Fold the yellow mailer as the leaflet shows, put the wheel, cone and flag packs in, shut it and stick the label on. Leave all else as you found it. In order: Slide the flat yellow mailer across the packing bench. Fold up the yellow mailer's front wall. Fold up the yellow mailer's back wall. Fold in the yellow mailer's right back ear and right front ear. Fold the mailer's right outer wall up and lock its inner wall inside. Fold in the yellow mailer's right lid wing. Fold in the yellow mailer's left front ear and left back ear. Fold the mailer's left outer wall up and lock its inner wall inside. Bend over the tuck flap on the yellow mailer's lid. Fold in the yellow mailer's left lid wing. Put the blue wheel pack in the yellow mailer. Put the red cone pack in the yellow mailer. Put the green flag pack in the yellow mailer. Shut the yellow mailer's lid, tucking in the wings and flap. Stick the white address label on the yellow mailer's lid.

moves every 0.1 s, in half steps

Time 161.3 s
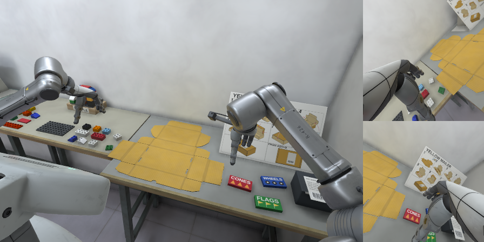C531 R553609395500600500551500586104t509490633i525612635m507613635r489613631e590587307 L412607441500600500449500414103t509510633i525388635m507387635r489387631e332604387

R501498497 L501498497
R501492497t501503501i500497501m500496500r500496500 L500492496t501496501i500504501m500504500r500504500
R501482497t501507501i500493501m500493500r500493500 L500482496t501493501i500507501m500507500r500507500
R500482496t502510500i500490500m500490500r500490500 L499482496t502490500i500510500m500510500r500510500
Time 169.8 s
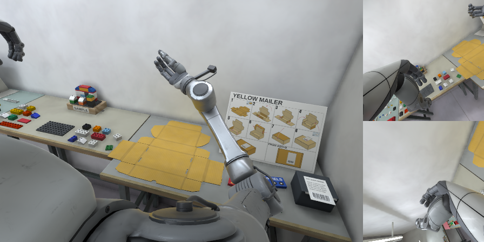C531 R485545448429437532492553585040t514523634i525579635m506579636r489579631e550602338 L366546419500600500473500404041t514478634i525420635m506421635r489420631e302544347

R663612603452554596500e477540481
R687646598442562604500e473536487
R704656581439562629500e465526499
R692640558447556654500e458514514
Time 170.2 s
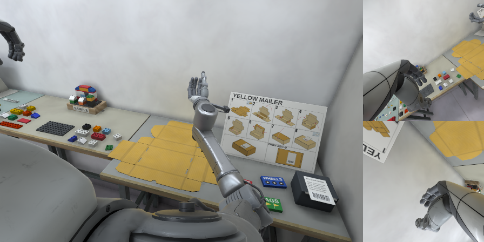C531 R531575471518436574467567566040t514523634i525579635m506579636r489579631e545610335 L366546419500600500473500404041t514478634i525420635m506421635r489420631e302544347

R654610532465548667500e452504525
R609594515478542661500e450498531
R572592504487540651500e450496531
R542598497490540644500e451494528
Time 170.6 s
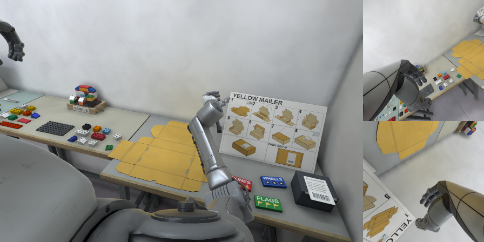C531 R554599473577505564436518575040t514523634i525579635m506579636r489579631e536611339 L366546419500600500473500404041t514478634i525420635m506421635r489420631e302544347

R514598492491538635500e454494525
R490592491491536624500e456492524
R471586488488536612500e459492522
R461576488488534601500e462492519
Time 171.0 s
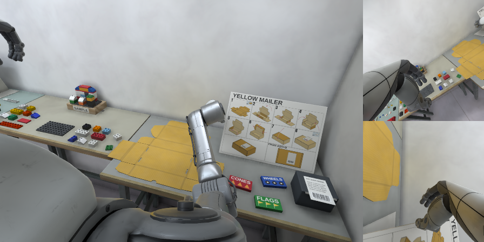C531 R551621471557570543462476589040t514523634i525579635m506579636r489579631e527611343 L366546419500600500473500404041t514478634i525420635m506421635r489420631e302544347

R456566485488530591500e468492517
R454554486488526578500e472492515
R454542488487522565500e475492514
R460532490489520554500e481492512
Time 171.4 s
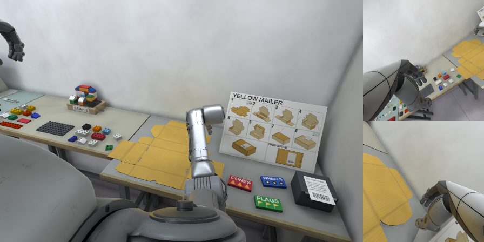C531 R539633468518594529494472596040t514523634i525579635m506579636r489579631e521610345 L366546419500600500473500404041t514478634i525420635m506421635r489420631e302544347

R467522492491516542500e485492510
R476514492493512531500e488492509
R484508493496506517500
R494502496498502507500
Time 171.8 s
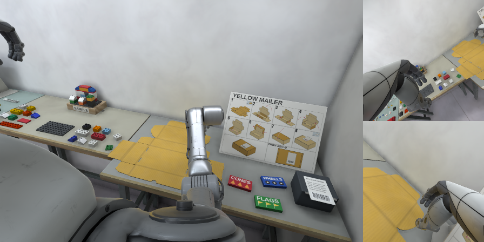C531 R534637467502597524506476597040t514523634i525579635m506579636r489579631e519610346 L366546419500600500473500404041t514478634i525420635m506421635r489420631e302544347

R500500496
hold
hold
hold
L502498499
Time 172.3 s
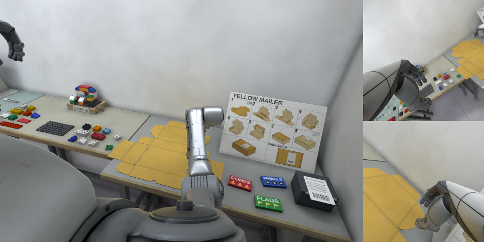C531 R534637467501597524506476597040t514523634i525579635m506579636r489579631e519610346 L366546419500600500473500404041t514478634i525420635m506421635r489420631e302544347

L500500511502500495500
L499502526505498490500e507528517
L499508546506498487500e510542526
L500514565508496482500e518552536
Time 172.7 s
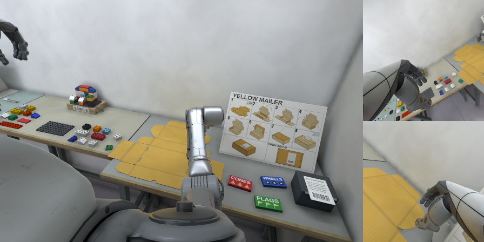C531 R534637467501597524506476597040t514523634i525579635m506579636r489579631e519610346 L366547425506600502474503404041t514478634i525420635m506421635r489420631e304549349

L500522582509494479500e526566544
L501534594510494477500e535578551
L506548607512494476500e549590558
L515566619510492477500e564598565
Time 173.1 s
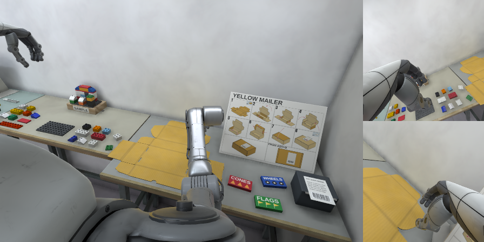C531 R534637467502597524506476597040t514523634i525579635m506579636r489579631e519610346 L367556448524597509480514403041t514478634i525420635m506421635r489420631e310563359

L528582626511490479500e578600566
L543602627508490482500e593600567
L564618623508492486500e607598565
L588630616506494493500e623592561
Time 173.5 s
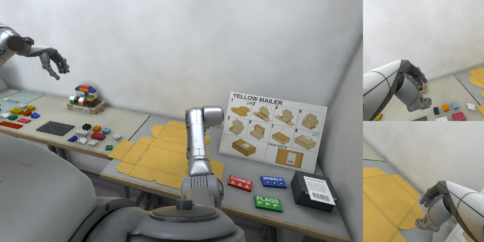C531 R534637467502597524506476597040t514523634i525579635m506579636r489579631e519610346 L375574472535593513487519403041t514478634i525420635m506420635r489420631e328582372

L613638602506496500500e635586554
L637642586506500504500e646578548
L657638567506504509500e653568539
L673628546506508515500e655554529
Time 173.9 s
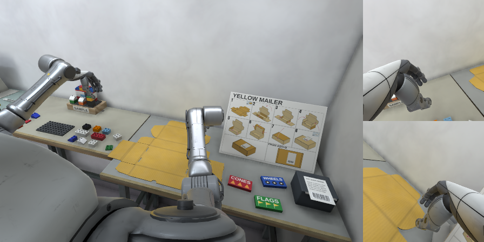C531 R534637467502597524506476597040t514523634i525579635m506579636r489579631e519610346 L406606492533593514485520403041t514478634i525420635m506420635r489420631e356598382

L682618525507512519500e654542519
L683602507508514520500e647530509
L679586492510516520500e640522501
L671570480510518520500e629514494
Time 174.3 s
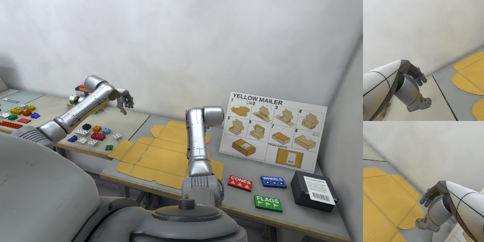C531 R534637467501597524506476597040t514523634i525579635m506579636r489579631e519610346 L438625494523596516473522406041t514478634i525420635m506420635r489420631e385605384

L654558472512518519500e614510490
L634542469511518517500e597500490
L609530470510516513500e577496489
L580518475506512510500e560494494
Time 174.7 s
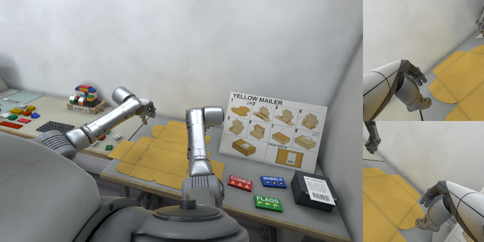C531 R534637467501597524506476597040t514523634i525579635m506579636r489579631e519610346 L468636488513597520458524413041t514478634i525420635m506420635r489420631e405606381

L551510482505508507500e539494495
L523504489
L507500495
hold
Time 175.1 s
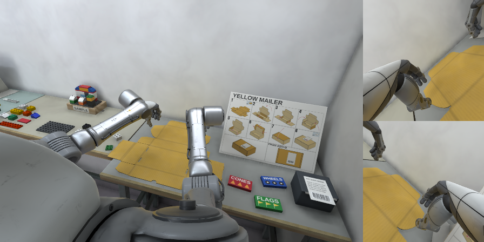C531 R534637467501597524506476597040t514523634i525579635m506579636r489579631e519610346 L472637486511597521455524414041t514478634i525420635m506420635r489420631e409606380

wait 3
L499496496
L498494494
hold
hold
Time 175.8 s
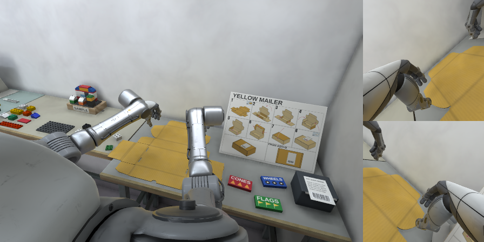C531 R534637467501597524506476597040t514523634i525579635m506579636r489579631e519610346 L472636486511597521455524414041t514478634i525420635m506420635r489420631e409607380

hold
R500522496e514498499 L500544494500502500500
R500546494500502500500e529502491 L501584491
R502562493e528504489 L501578491500502500500
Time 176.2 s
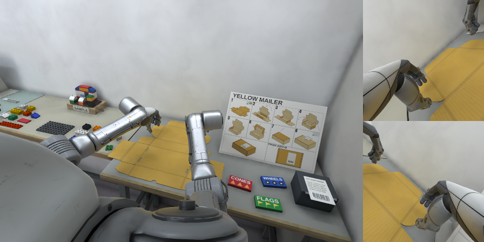C531 R534643467502597524507476597040t514523634i525579635m506579636r489579631e521611344 L472647485511597521455524414041t514478634i525420635m506420635r489420631e410608378

R502556495e511504496 L503534497
R500542494500500500500 L499508496
R498524494
R497514497
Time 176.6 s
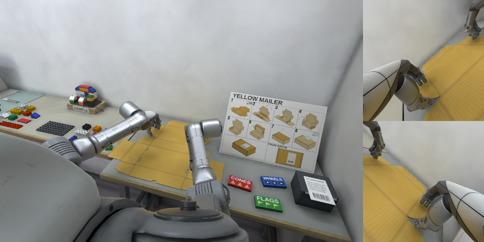C531 R534651466502597524507476597040t514523634i525579635m506579636r489579631e523613343 L472650485512597521454524414041t514478634i525420635m506420635r489420631e410610377

R497514499
R499508498
hold
hold
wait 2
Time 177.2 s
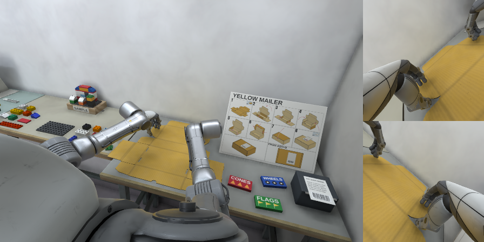C531 R534652466502597524507476597040t514523634i525579635m506579636r489579631e522613343 L472650485512597521454524415041t514478634i525420635m506420635r489420631e410609377

L500498500
hold
hold
L501500497
hold
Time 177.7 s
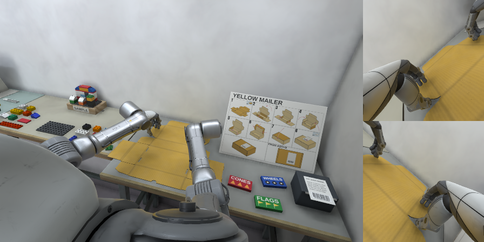C531 R534652466502597524507476597040t514523634i525579635m506579636r489579631e522612343 L472650485512597521454524415041t514478634i525420635m506420635r489420631e410609377

Rt500499500
R497504497 L502502495
R490500495 L509508490
R483500490 L510512483
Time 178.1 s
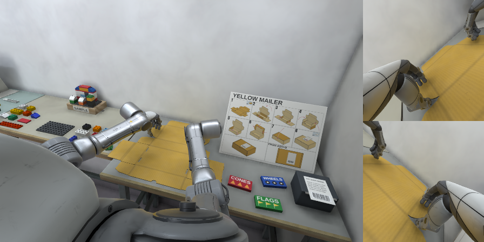C531 R534652466502597524507476597040t514523634i525579635m506579636r489579631e522613343 L473651485512597521454524415041t514478634i525420635m506420635r489420631e411610377

R480498482e501514487 L508508476
R483498472e513518478 L500502468
R489498466e524520473 L495500465
R490498459t500498500e531522469 L492500462t499504501e470522488
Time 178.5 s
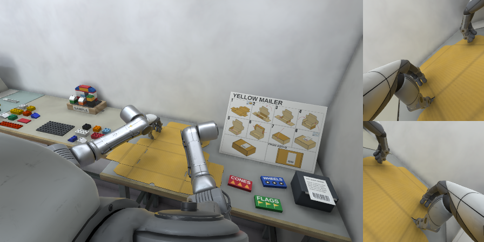C531 R530652462502597524507476597039t514524634i525579635m506579636r489579631e524617338 L474652479512597521454524415039t514476634i525420635m506420635r489420631e409614373

R488500453t500498500e535522463 L488500458e456522492
R486500448e529526459 L487500449t499504501e451522489
R485500441e519530456 L486502443t499504500e454526482
R485500439t499497500 L485502441
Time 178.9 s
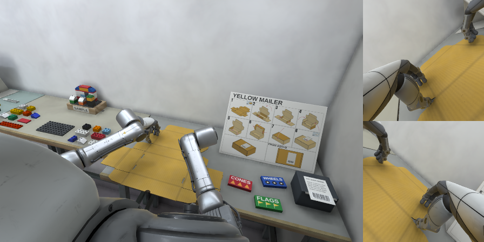C531 R528652451502597524507476597039t514524634i525579635m506579636r489579631e530624328 L472652470511597522454525415040t514476634i525420635m506420635r489420631e399620370

R484500438 L485502441t499505500
R485498439t499497501 L486502443
R487498445 L486502448
R490500452 L488502453t499505501
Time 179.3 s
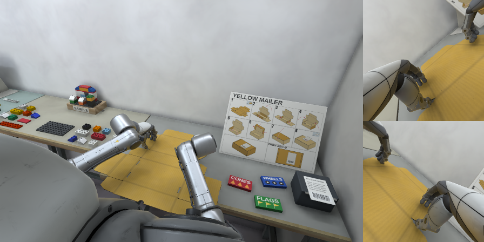C531 R525652439502597524507476597041t514522634i525579635m506579636r489579631e531631318 L469652459512597522454525415041t514478634i525420635m506420635r489420631e393627363

R490500459 L489502461
R491500465 L491502467
R493500472 L493502472
R496500480 L496502478
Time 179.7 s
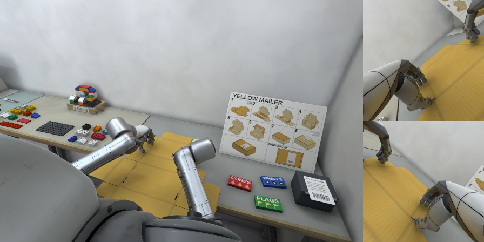C531 R523652433502597524507476597040t514523634i525579635m506579636r489579631e530634312 L467652452512597522454525415041t514478634i525420635m506420635r489420631e390630358

R498500490
Rt500498500 Lt499505500
hold
hold
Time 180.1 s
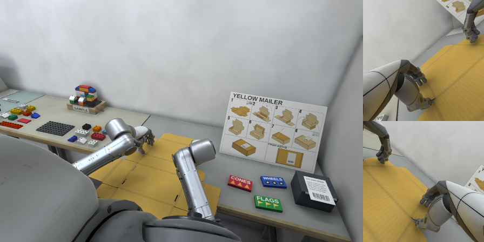C531 R523652431502597524507476597040t514523634i525579635m506579636r489579631e531634311 L467652451512597521454524415041t514478634i525420635m506420635r489420631e390631358

R490476480504500500500 L501480487499508503500t499509500i500497500m500496500r500497500
R479454459508498503500 L504460473498516505500t498513500i500493500m500493500r500493500
R465458432515496505500t500500499 L508464456496526506500i500492500m500492500r500492500
R454480411517494506500t500501500 L511484442494534507500t500502500r500494500
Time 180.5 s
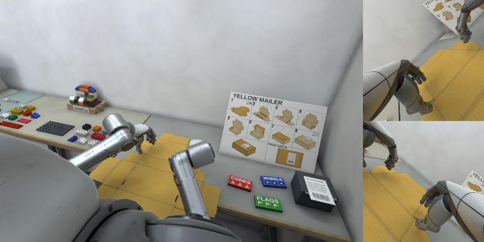C531 R517646421499595531506469595041t514522634i525579635m506579636r489579631e530637305 L468647444511598518442521421060t512490634i525413635m506413635r489412631e387630359

R448494400520494507500 L514500437492538507500m500497500
R448496400520494507500t500501500 L514502437493538509500t500497500i500499500
R446500401520494507500 L514504437493538509500
R448500400520494507500 L514504437492540507500
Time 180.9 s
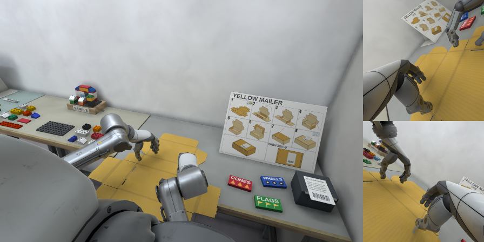C531 R508645404495590542504458591040t514523634i525579635m506579636r489579631e523645281 L471648432508599512424514436059t512487634i525412635m506411635r489411631e381628361

R448498400520494507500 L514502437492538507500
R448498400520494507500e460506376 L516502436492538507500
R448498400520494507500e474496375 L514504437491538510500
R446498401520494507500e481486374 L516504436491540510500
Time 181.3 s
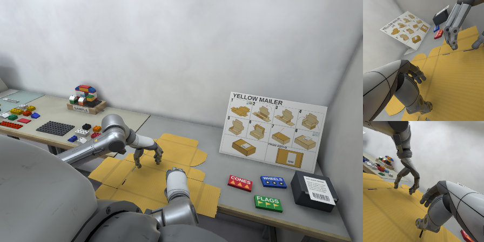C531 R497644384489583555503445584040t514523634i525579635m506579636r489579631e515647256 L474649419504600505409506459059t512487634i525412635m506411635r489411631e377625364

R443502404520494507500e460480376 L516504436492540507500
R437506406520496507500e433472378 L515504440492536507500
R428512415519498505500e403466385 L508516460493522505500
R427522428516500502500e387460405 L502524484
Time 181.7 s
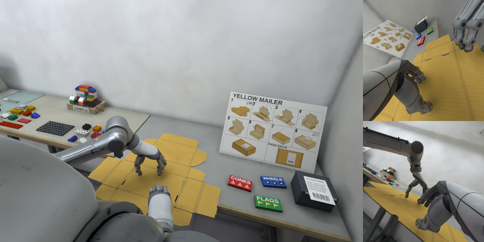C531 R484645366485574565503434575040t514523634i525579635m506579636r489579631e501641230 L476650408500600500402500481059t512487634i525412635m506411635r489411631e376623367

R447554463e409472448 L499532496
R474576499e448492495 L500530500500500500500
R502560538501498502500e493516537 L500524500
R518522555
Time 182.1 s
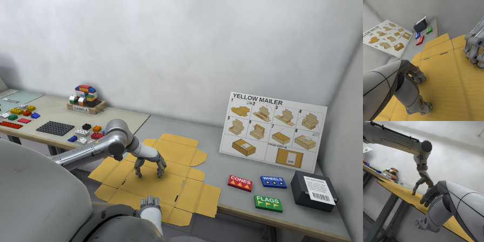C531 R478657366485571569504431572040t514523634i525579635m506579636r489579631e488639227 L476653407500600500402500481059t512488634i525413635m506412635r489411631e377624366

R517482543 L498524501
R507460519 Li500498501
R503448507496500500500
R503446512 Lt500497500i500497501m500497501
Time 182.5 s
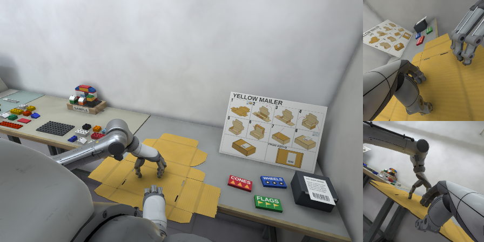C531 R480649371484572567503432574044t513519634i525579635m506579636r489579631e494642233 L476653407501600500402501481059t512488634i525413635m506412635r489411631e377624366

R507448519496500500500t501503500 Li500496500
R508450525496500500500t501505500
R511456532496498500500t501507500 Lt501497500m500497501
R513464538496498500500t502510499e555516562 Li500496501
